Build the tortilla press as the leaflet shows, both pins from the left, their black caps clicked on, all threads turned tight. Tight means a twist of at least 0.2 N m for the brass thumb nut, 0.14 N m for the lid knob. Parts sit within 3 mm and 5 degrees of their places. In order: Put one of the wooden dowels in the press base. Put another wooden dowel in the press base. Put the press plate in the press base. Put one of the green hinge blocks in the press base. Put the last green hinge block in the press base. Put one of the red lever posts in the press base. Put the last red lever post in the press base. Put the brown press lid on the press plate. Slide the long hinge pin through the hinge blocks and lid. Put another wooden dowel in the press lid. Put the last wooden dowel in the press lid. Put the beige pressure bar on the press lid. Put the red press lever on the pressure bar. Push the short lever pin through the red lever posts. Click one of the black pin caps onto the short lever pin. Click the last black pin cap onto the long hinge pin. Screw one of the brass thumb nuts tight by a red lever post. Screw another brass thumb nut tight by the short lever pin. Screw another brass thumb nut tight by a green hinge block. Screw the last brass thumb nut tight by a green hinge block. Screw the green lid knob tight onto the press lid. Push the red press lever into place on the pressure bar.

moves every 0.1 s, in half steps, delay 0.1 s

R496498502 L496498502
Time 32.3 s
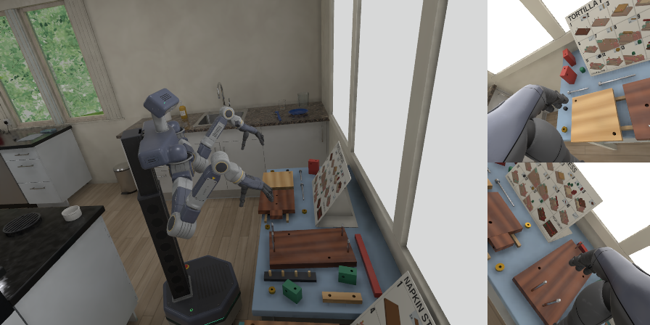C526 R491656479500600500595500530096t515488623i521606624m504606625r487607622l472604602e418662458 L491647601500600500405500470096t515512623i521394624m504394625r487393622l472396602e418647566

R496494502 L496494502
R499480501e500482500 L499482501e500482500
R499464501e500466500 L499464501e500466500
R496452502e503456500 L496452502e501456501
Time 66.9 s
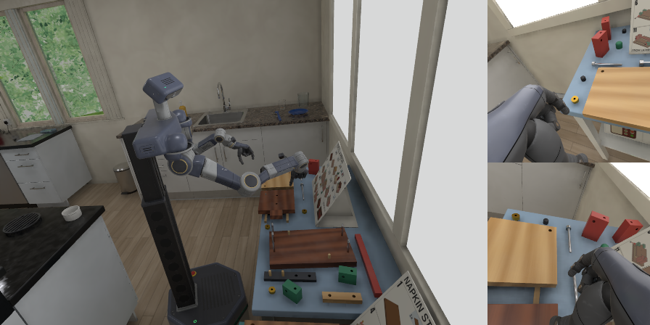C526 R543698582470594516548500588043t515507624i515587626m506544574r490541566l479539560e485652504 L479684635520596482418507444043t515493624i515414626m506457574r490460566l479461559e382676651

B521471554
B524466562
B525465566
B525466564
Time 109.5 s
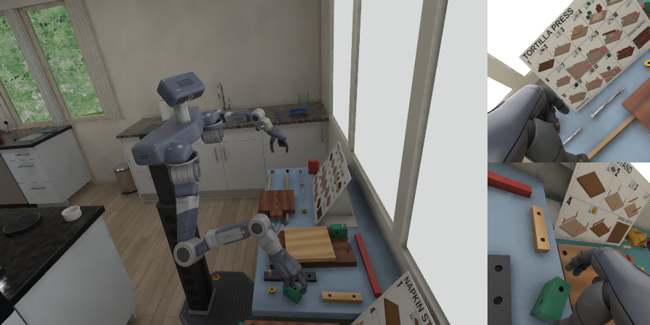C526 R517705419500600500571500430078t515501624i524593625m507593625r490540566l478539559e424682443 L529663609500600500405500530044t515493625i515413625m506457574r490460566l478461559e437617658

R496530502501502499500t500504500i500496500m500496500
R496534502t500505500i500495500m500495500
R499530501t500505500i500495500m500495500
R499518501t500505500i500495500m500495500
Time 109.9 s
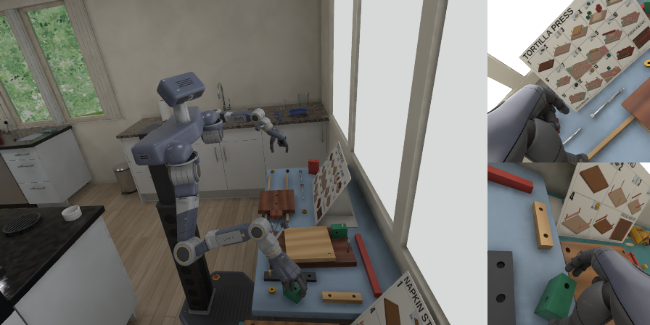C526 R516710419500600500571500429072t515503624i524590625m507590625r490540566l478539559e423683446 L529663609500600500405500530044t515493625i515413625m506457574r490460566l478461559e437617658

Rt500505500i500495500m500495500
Ri500495500m500495500
Rt500504500i500495500m500495500
Rt500499500i500499500m500495500
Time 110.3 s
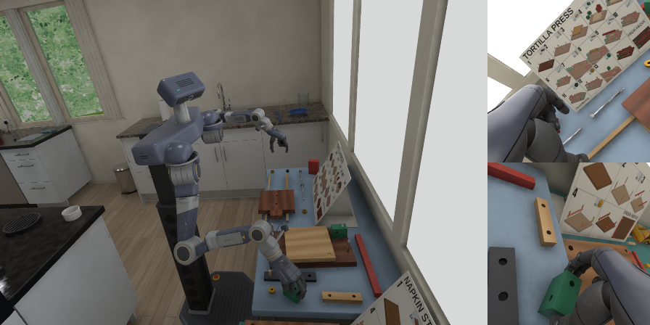C526 R516712419500600500571500429060t515509624i524584625m506584625r490540566l478539559e423684448 L529663609500600500405500530044t515493625i515413625m506457574r490460566l478461559e437617658

Rt500503500i500499500m500499500
Rt500512499i500495500m500496499r500500498l501500499
R499496499t501521498i499491499m500493498r500500497l501500497
R499480499t501521498i499490499m500491498
R499464499t501522497i499488499m499489498r500500497e506488476
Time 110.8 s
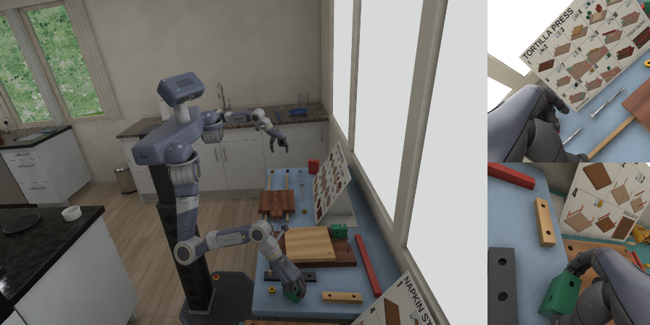C526 R516712419500600500571500429057t515510624i524582625m507583625r490540564l479540557e423684448 L529663609500600500405500530044t515493625i515413625m506457574r490460566l478461559e437617658

R497460500r500500497l501500498e508486472
R497464500l501500498
R497476500m500489498r500500497l500500498
hold
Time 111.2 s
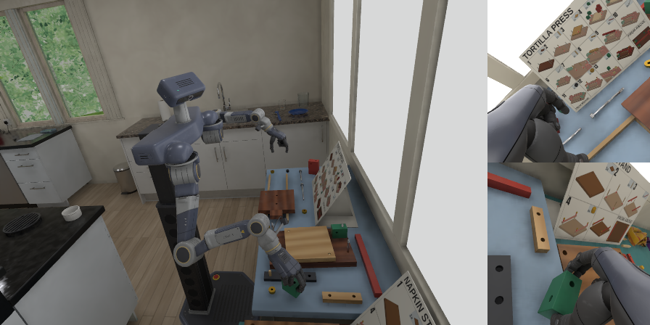C526 R516703419500600500571500429057t515511624i524582625m506582625r490540560l479540554e424682442 L529663609500600500405500530044t515493625i515413625m506457574r490460566l478461559e437617658

Rr500501497l500500498
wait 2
Rr500501499l500501499
R499500501
hold
Rr499501499l500501499
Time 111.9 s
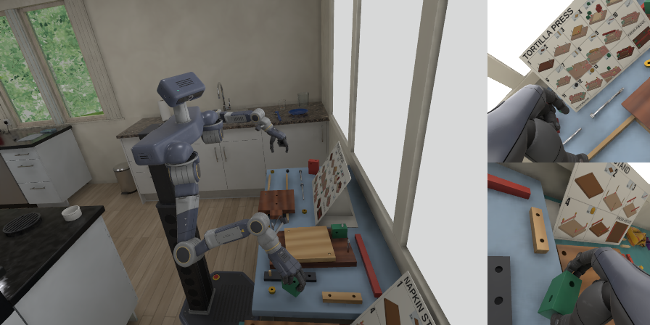C526 R516703419500600500571500429057t515511624i524582625m506582625r490541557l478541552e425682442 L529663609500600500405500530044t515493625i515413625m506457574r490460566l478461559e437617658

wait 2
R516492512500494500500
R537484527500486500500
R558476544500478500500
R572472552501474499500
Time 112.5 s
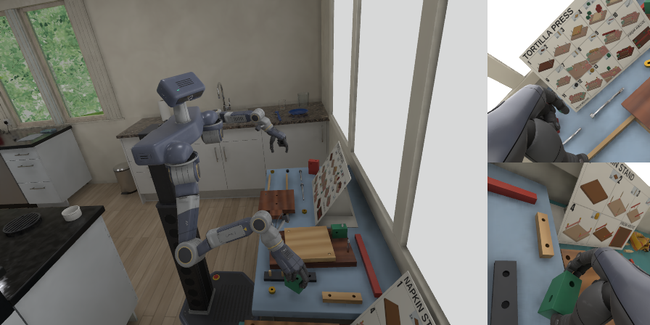C526 R522701423500600500575500434057t515511624i524582625m506582625r490542556l478541551e431679438 L529663609500600500405500530044t515493625i515413625m506457574r490460566l478461559e437617658

R579470556501472499500e570462462
R579468559501470499500e574458466
R579466559501470499500e577458477
R579466559501470499500e579458487
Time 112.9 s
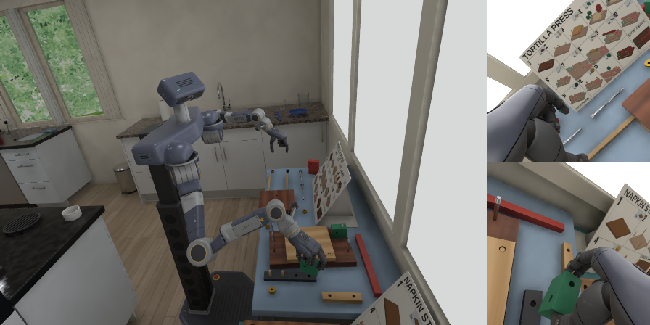C526 R540695436500600501588501452057t515511624i524582625m506582625r490542556l478541551e447670431 L529663609500600500405500530044t515493625i515413625m506457574r490460566l478461559e437617658

R581466560501470499500e579456495
R581468557500472497500e578454502
R581468557500472497500
R578468558501470499500
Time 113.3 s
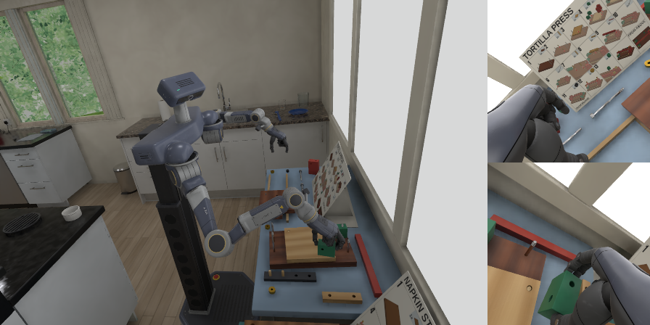C526 R556689447500600501595501470057t515511624i524582625m506582625r490542556l478541551e460663430 L529663609500600500405500530044t515493625i515413625m506457574r490460566l478461559e437617658

R573470553501472499500
R563478547500476497500
R539502529499486499500
R514524511500494500500
